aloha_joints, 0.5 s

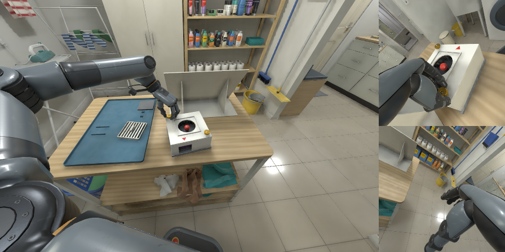R joints 7 81 52 103 -94 112 -172, 380 -419 371, 1 0 -100, 100 0 1, 96, tips 17 -13 122, 29 106 123, 6 107 125, -18 107 121. L joints 84 79 -82 95 137 -67 -70, 557 234 111, 0 0 -100, 5 100 0, 20, tips 17 -26 124, 25 -62 125, 6 -64 125, -13 -41 61. Torso joints 595. Base. Head 15 45. Camera 128 20 512, 68 18 -71, 25 -97 0
[1.466, 1.374, -1.438, 1.655, 2.384, -1.169, -1.215, 0.21, 0.017, -0.026, 0.124, 0.025, -0.062, 0.125, 0.006, -0.064, 0.125, -0.013, -0.041, 0.061, 0.121, 1.411, 0.900, 1.806, -1.645, 1.948, -3.005, 1.00, 0.017, -0.013, 0.122, 0.029, 0.106, 0.123, 0.006, 0.107, 0.125, -0.018, 0.107, 0.121, 0.595, 0.000, 0.000, 0.000, 0.254, 0.790]

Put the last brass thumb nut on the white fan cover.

[1.569, 1.582, -1.624, 2.024, 1.968, -0.696, -0.319, 0.32, 0.016, -0.023, 0.124, 0.026, -0.071, 0.125, 0.006, -0.069, 0.125, -0.013, -0.040, 0.066, 0.121, 1.411, 0.897, 1.805, -1.646, 1.946, -3.006, 1.00, 0.017, -0.013, 0.122, 0.029, 0.106, 0.124, 0.006, 0.107, 0.125, -0.018, 0.107, 0.121, 0.595, 0.000, 0.000, 0.000, 0.255, 0.790]
